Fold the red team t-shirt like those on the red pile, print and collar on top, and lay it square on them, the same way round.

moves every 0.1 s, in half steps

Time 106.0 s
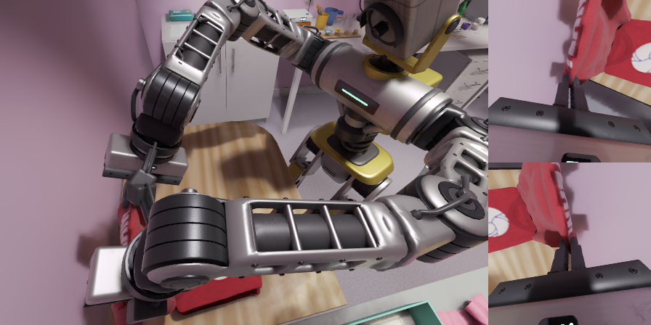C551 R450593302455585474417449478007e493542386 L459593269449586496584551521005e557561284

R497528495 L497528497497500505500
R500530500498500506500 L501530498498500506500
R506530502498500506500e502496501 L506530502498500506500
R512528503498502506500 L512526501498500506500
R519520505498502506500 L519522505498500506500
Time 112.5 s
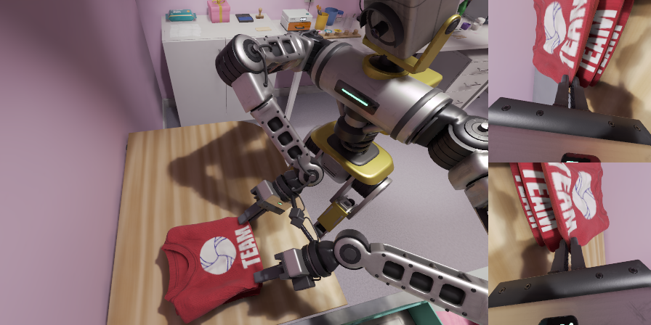C551 R502642317430564468438424484007e498560370 L511642283424564489562576516005e615587258

R506508502 L505508503
R504504501 L504506501
R502502501
hold
hold
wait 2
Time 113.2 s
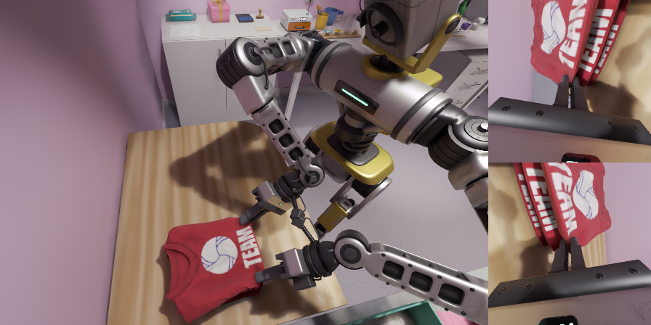C551 R503643317430564468438424484007e498561370 L512643284424564489563576516005e616588258

R500500500499500502534 L500500500499500502534
hold
L500500500500500500500
R500498500 L500498500
hold
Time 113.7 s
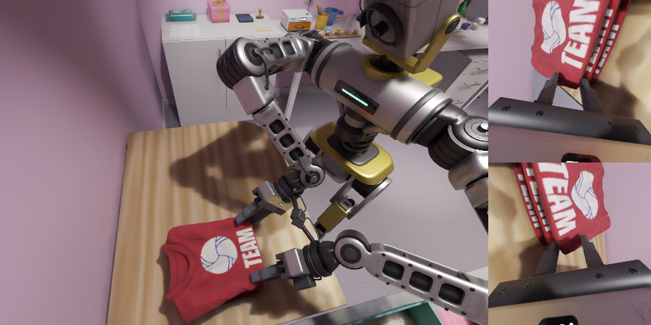C551 R503642317430563468438423484041e499561369 L512642284424564489562577516039e616588258

R502498501
R502498501 L502498501
hold
R502498501 L502498501
R502498501 L502498501
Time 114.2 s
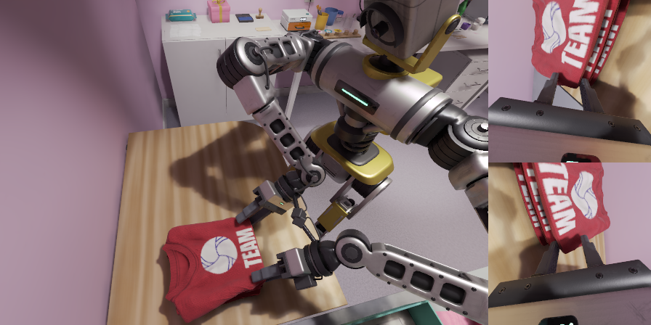C551 R504642317430563468438423484041e499561369 L512642284424564489562577516039e616588258

R506498502 L504498501
R510498503501500498500 L510498503
R514498504 L515498504501500498500
R517496505501500498500 L519498505
R521498506501500498500 L521496508501500498500
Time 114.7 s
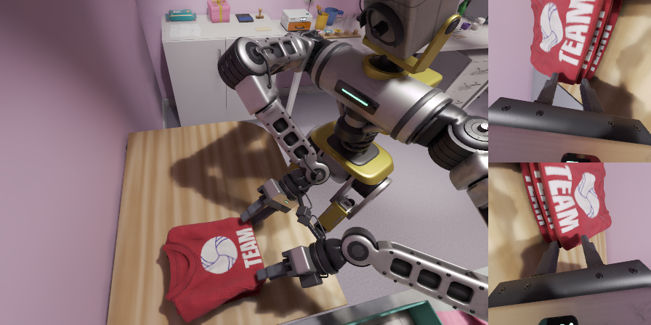C551 R506641318431564468437424483041e499561369 L515642284424565489563576516039e619587258

R521496508501500496500 L521496508501500496500
R521496508 L519496505501500496500
R517492507499500496500 L519494507501500496500
R517490505502500494500 L519490505502500494500
R517482507502500492500 L517482507502500492500
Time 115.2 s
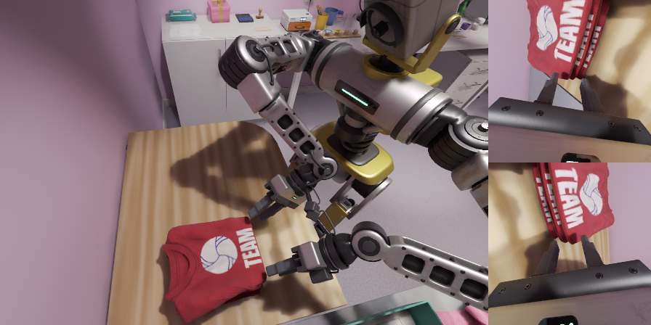C551 R512639320434568468434427483041e500560369 L521639286427568490566573517039e623586259

R516476509503500490500 L514478508503500490500e501476498
R512472507503500490500 L512472507503500488500
R509472506503500488500 L509468506503500488500
R505470505503500490500 L505468505503500490500
R501468504503500490500 L500470506503500490500
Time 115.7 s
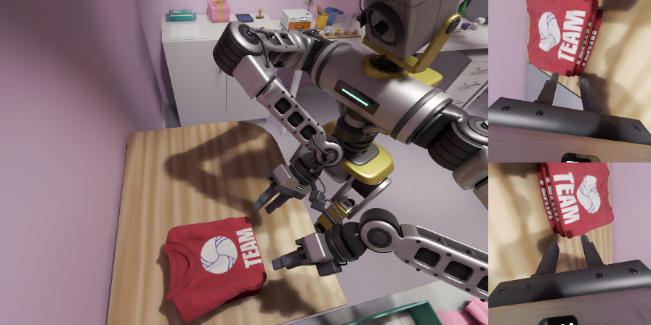C551 R515632321440574470428433481041e497555374 L524632288434574492572567519039e622580258

R499468504503500490500 L498468506503500490500
R497468503503500490500e489476524 L497468503503500490500
R497466503503500490500 L497466503503500490500
R497464503502500492500 L497464503502500492500
R495464505502502492500 L495462503502500492500
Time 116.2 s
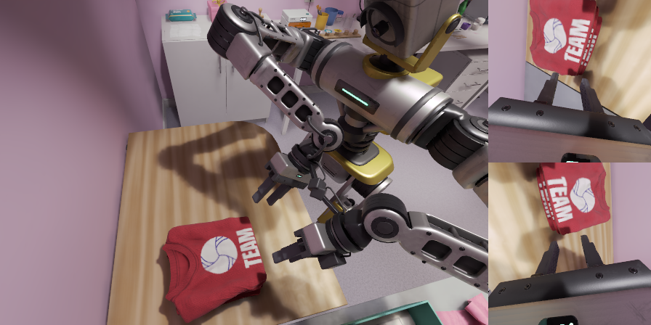C551 R514622323447580472422441480041e493550380 L523623289441580494578559520039e619575258

R495462505503500490500 L493460502503500490500
R493460502503500490500 L493462502503500490500
R491464502502500492500 L491464504502500492500
R493472502 L493472502
R496482501501500498500 L496482501501500496500
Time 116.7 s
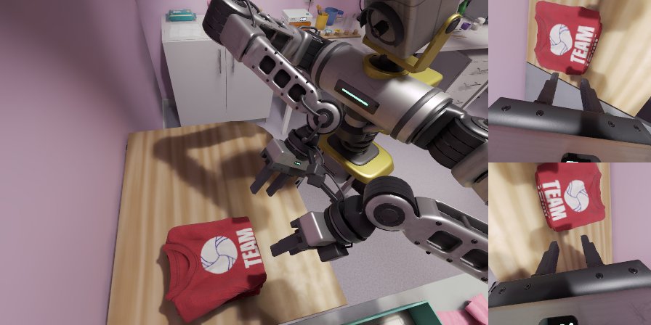C551 R512613323452583473418446479041e490546387 L521614290446584495582554521039e614571258

L498492499
R498498499
hold
hold
R501496502501500498540 L501496502500500500540
R502492507501500496540 L502492507501500498540
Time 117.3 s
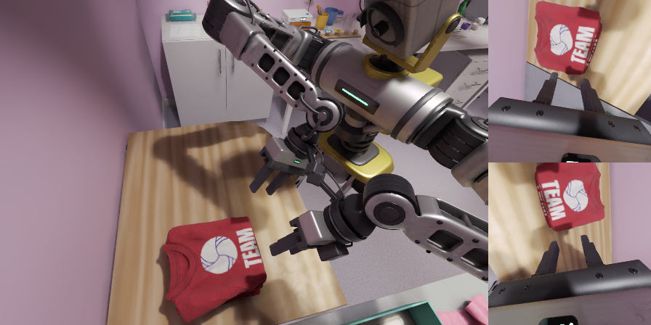C551 R512613324453584473418447479052e490546388 L521613290447585495582553521057e613570258

R502484515501498496540 L504484516501498496540
R503478521502496494529 L506478522502496494530
R505470528502496492500 L509470529502496492500e481472503
R506466531502496492500 L512466534503496490500
R506466533503496490500 L513464535503496490500
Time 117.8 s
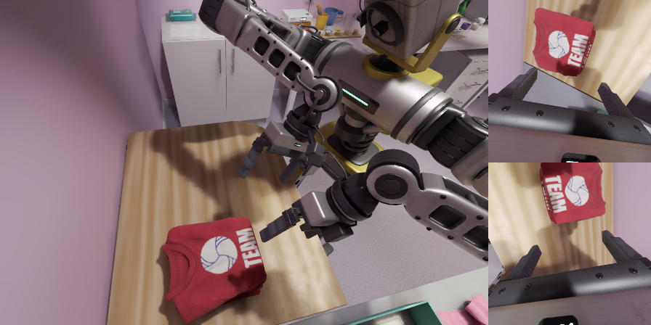C551 R513606329458587473416452476110e487543395 L523606296452588495584547525109e609564258

R506466533505496491500 L512466534503496490500
R504468530504496493500e494486538 L509470529502496492500
R504474524502496494500e498488532 L508474525502496494500
R504482518502498494500 L506480518501498496500
R501488511501498496500 L503488511501498496500
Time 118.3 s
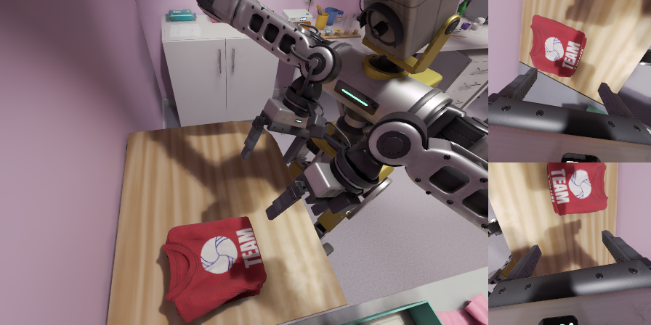C551 R515599337466590474413459472110e486540404 L526599304458591495586542528109e603559260

L501496504
hold
L500500500
hold
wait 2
R502500501
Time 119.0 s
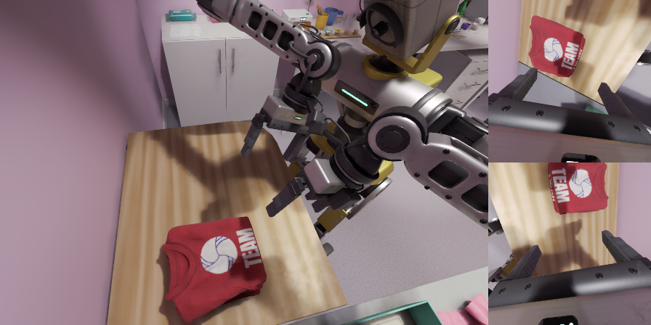C551 R515598337466590474413459471110e485540405 L526598304459591495587541529109e602558260

hold
hold
hold
hold
hold
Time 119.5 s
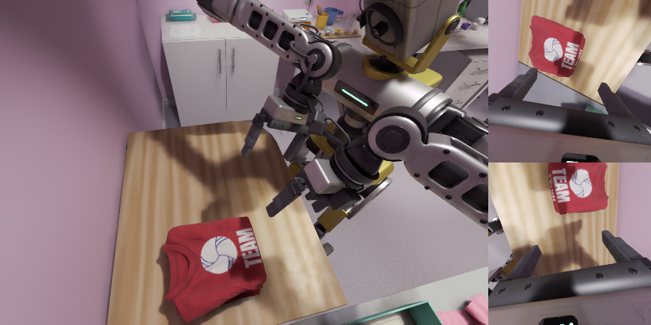C551 R515598337466590474413459471110e486540405 L526598304459591495587541529109e602558260

hold
hold
hold
hold
hold
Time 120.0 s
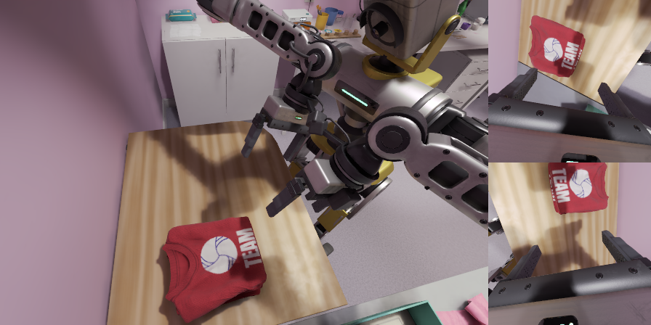C551 R515598337466590474413459471110e486540405 L526598304459591495587541529109e602558260

done
